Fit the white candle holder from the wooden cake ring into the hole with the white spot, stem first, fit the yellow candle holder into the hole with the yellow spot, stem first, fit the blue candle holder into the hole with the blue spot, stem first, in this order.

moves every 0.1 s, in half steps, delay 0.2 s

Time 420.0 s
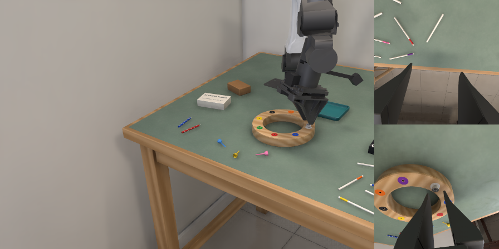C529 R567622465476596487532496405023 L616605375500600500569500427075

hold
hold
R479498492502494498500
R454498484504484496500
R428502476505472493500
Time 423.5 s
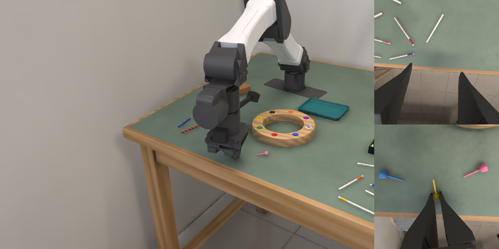C529 R519634448498600496589500455011 L616605375500600500569500427075

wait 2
R500502498
R500498498500502500500
R498492498500516500500
R500492498500534500500
R500492498498562498500
R500496500498582498500
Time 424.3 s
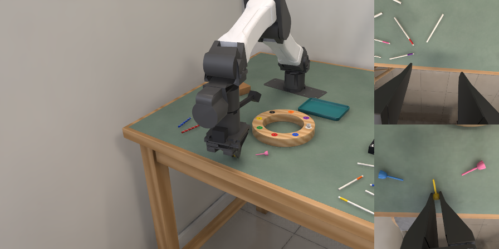C529 R519633448498600497587500450011 L616605375500600500569500427075

R498498502498592498500
R498498500496596498500
R498498500496598498500
R498498500498598498500
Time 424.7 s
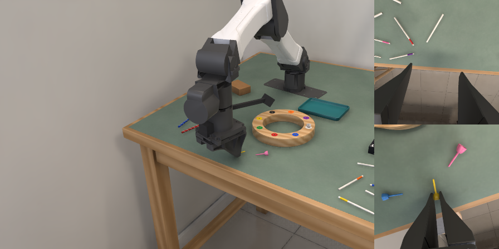C529 R519632448498600496550498414011 L616605375500600500569500427075

R498498500498598496500
R498498500498596496500
R498498500498594496500
R498500500498588496500
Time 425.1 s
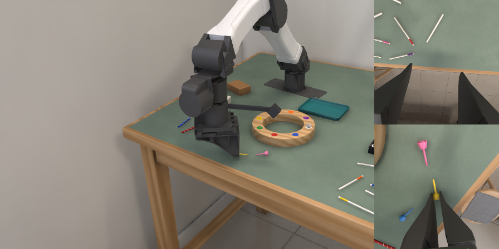C529 R518632448497600496488496401011 L616605375500600500569500427075

R498504500498560496500
R498508500
R500508498
R500506500
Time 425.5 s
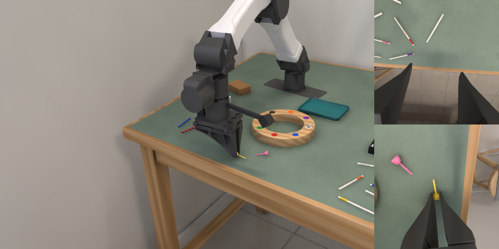C529 R518632448498600497444496417011 L616605375500600500569500427075

hold
hold
R500502500500500500513
hold
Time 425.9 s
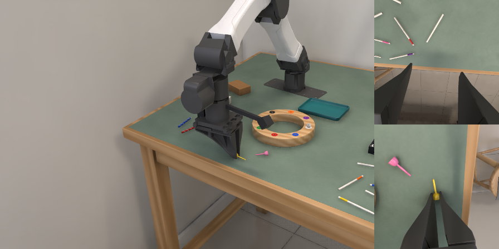C529 R518633448498600496443496418011 L616605375500600500569500427075

hold
R495502494
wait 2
R495494494
R495488494496502500500
R496482496489500489500
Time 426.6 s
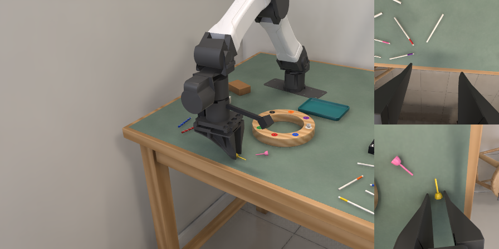C529 R519633449499600497443497418023 L616605375500600500569500427075

R498478496482500479500
R500480498479498472500
R502486500479498470500
R502490502479498468500
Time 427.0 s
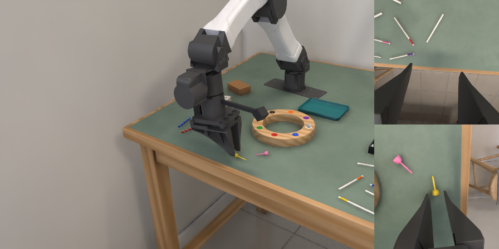C529 R518630448507599489443495418024 L616605375500600500569500427075

R502494502477498468500
R502496502477498468500
R502498502479498468500
R502500502481498472500
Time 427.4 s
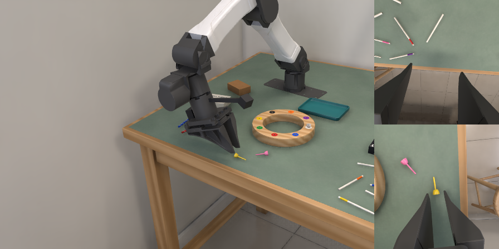C529 R518628449527593476443495418024 L616605375500600500569500427075

R502504502486498475500
R502508500491498485500
R502510500
hold
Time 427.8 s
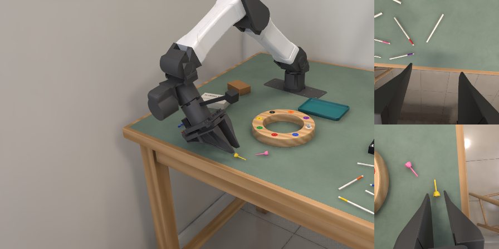C529 R518628449543584467443496418024 L616605375500600500569500427075

hold
hold
R504510500500502500500
R508516499498506500500
R506518499
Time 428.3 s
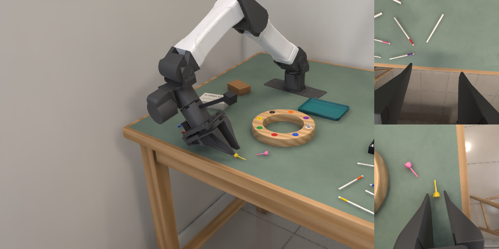C529 R519630449544583466443496418024 L616605375500600500569500427075

R502516500
R500510498500500500500
R500508498
R500508498
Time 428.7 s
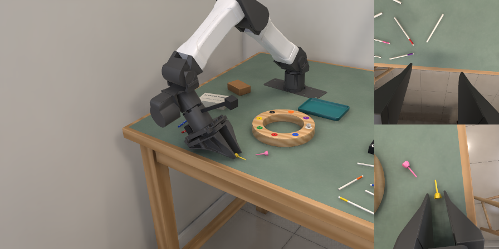C529 R520633449543583464441496419024 L616605375500600500569500427075

hold
hold
R500508500500500500486
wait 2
R498508500502500502497
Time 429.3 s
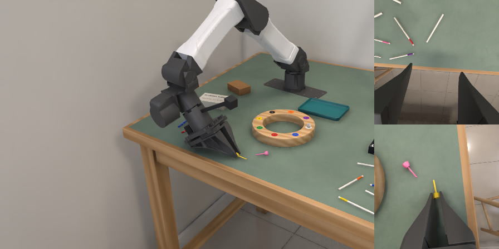C529 R520633449544582464441496419011 L616605375500600500569500427075

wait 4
R498502500
R500492500502498504500
R501474506507492513500
R505456514514486525500
R512452527521478536500
R520456540524472546500
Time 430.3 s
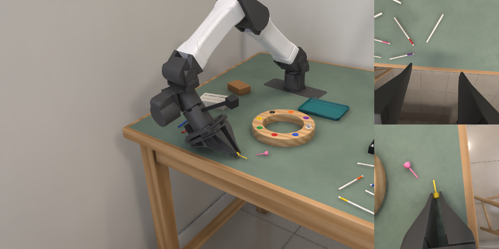C529 R520631449542584466442496418010 L616605375500600500569500427075

R525464550525468554500
R529470556523468556500
R531478559519468557500
R533482559517466559500
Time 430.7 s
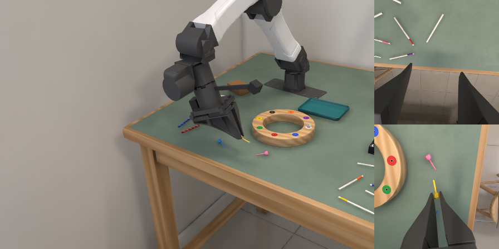C529 R523622456521596484458495409010 L616605375500600500569500427075

R531486557513466559500
R531488557511468561500
R531490555507468560500
R531492553503468560500
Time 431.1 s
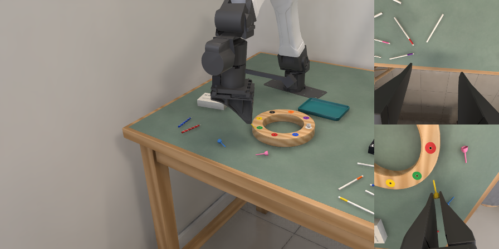C529 R529619466486599497481494402010 L616605375500600500569500427075

R531494552499466558500
R528496548497468558500
R523498538496472551500
R516500527496476541500
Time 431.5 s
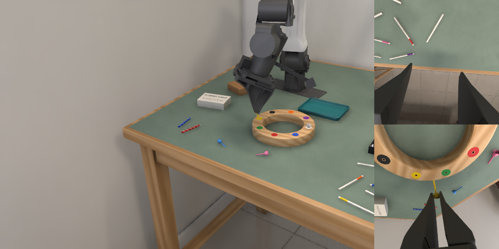C529 R536617477450586493504494400010 L616605375500600500569500427075

R509502513496486524500
R502504504497492512500
hold
hold
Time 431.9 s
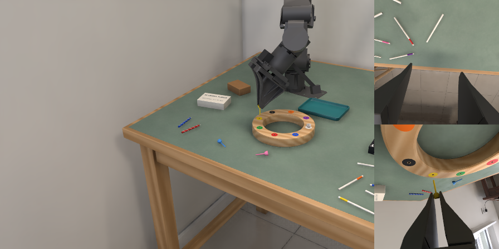C529 R539617483431570482520495402010 L616605375500600500569500427075

hold
R498504500496500502500
R498508500492500503500
R498508500492500501500
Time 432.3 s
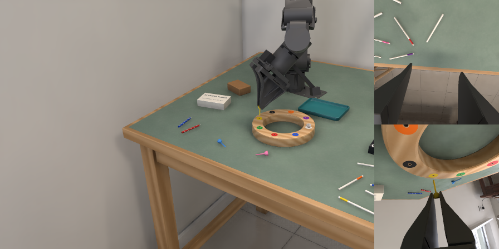C529 R539617483430569481522495403010 L616605375500600500569500427075

R498504498
hold
hold
hold
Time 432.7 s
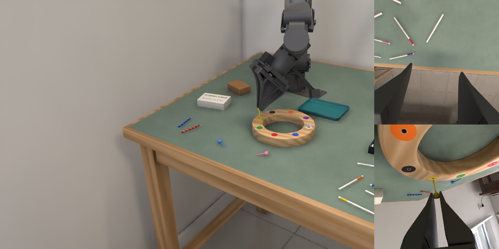C529 R539619483430568478522491403010 L616605375500600500569500427075

R500504500
R500508500
R500508500
R500508500
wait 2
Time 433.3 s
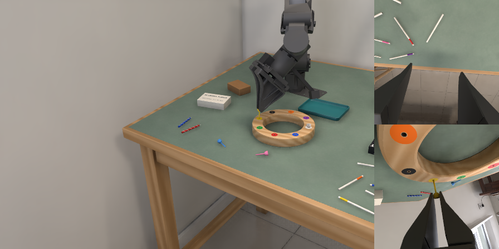C529 R539620483430568478522491403010 L616605375500600500569500427075

R500502500
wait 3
R500504500
R500508500
R500512500
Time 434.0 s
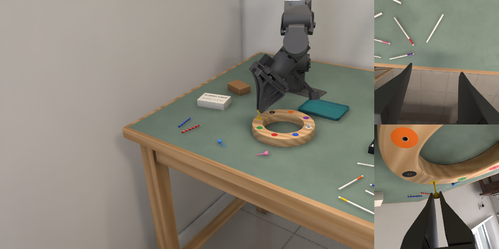C529 R539620483430568478522491403010 L616605375500600500569500427075

R502514500
R502516500
R500516500
R498514500
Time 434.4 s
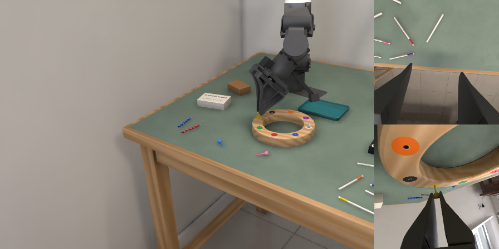C529 R539622483430568478522491403010 L616605375500600500569500427075

R500510500
R500506500
R500504502500500500500
hold
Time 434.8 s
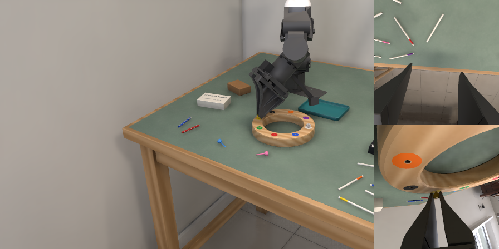C529 R539624483430567478522491403010 L616605375500600500569500427075

hold
R502504502500500498513
hold
hold
hold
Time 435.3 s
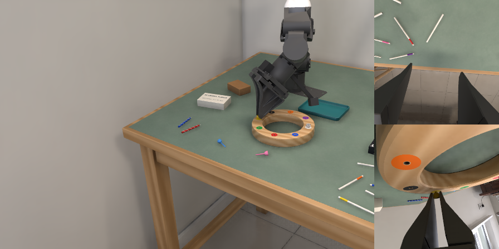C529 R539624482429567477522490403015 L616605375500600500569500427075

R502502504
R504496504
R504488504
R502478500
R502476498
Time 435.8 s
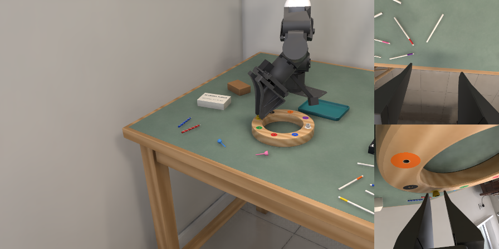C529 R539624483429567478522490403023 L616605375500600500569500427075

R502480500
R502488502
R502494500
hold
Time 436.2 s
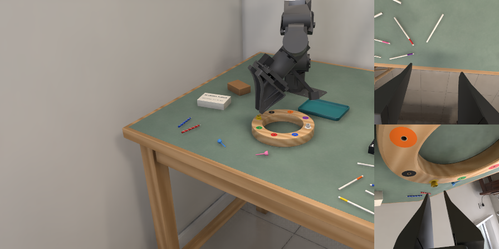C529 R539620483429567478522490403023 L616605375500600500569500427075

R502500500500500500500
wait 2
R490502497501508490500
R479502492502518478500
R469504487503530466500
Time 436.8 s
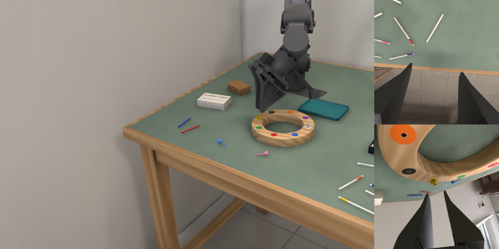C529 R539619483429567477522490403023 L616605375500600500569500427075

R463504485502538456500
R458506484500544450500
R458506484497546448500
R461506485495546446500
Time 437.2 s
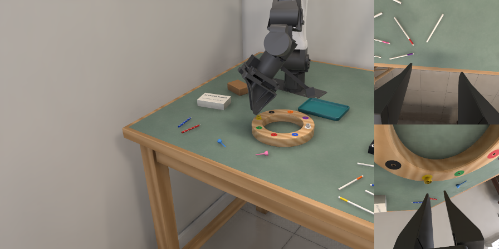C529 R534620480441580489504489401023 L616605375500600500569500427075

R463504485491546447500
R464504483485544447500
R464506481481544447500
R464506479477546450500
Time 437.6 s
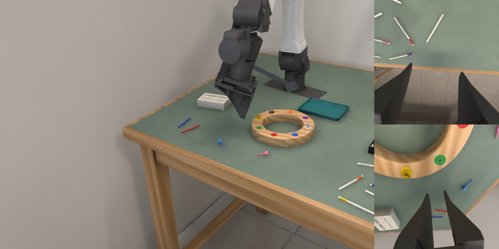C529 R526621477469595499471489405023 L616605375500600500569500427075

R464504479475546450500
R464504479472544452500
R464506479468544455500
R466508479464544459500
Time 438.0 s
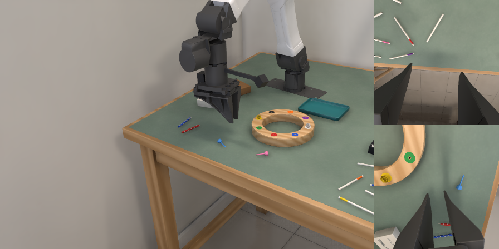C529 R519622473500599489442491419023 L616605375500600500569500427075

R470510479462544461500
R474512480465538467500
R481514486470530475500
R489514491481518486500
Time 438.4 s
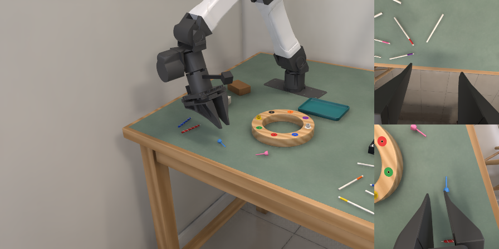C529 R512623469520591465420494440023 L616605375500600500569500427075

R496514496
R498508498498504498500
hold
R500502500
